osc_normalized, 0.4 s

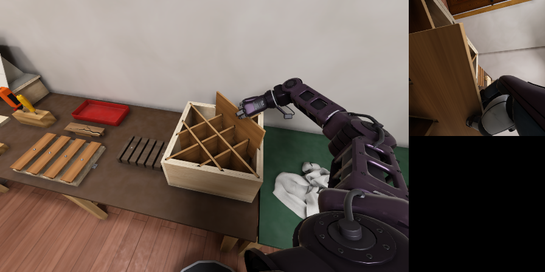R 539 -379 271, 61 13 -78, -10 99 9, 3, tips 12 31 104, 20 45 106, 5 47 105, -8 34 48, -17 32 46. Base. Head -24 49. Camera 122 -34 746, 60 -27 -76, -41 -91 0

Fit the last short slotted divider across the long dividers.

[-0.002, -0.006, -0.353, -0.006, 0.009, 0.002, 1.00, 0.000, 0.000, 0.000, 0.000, 0.000, 0.000, 0.000, 0.000, 0.000, 0.000, 0.000, 0.000, 0.000, 0.000, 0.000, 0.000, 0.000, 0.000, 0.000, 0.000]
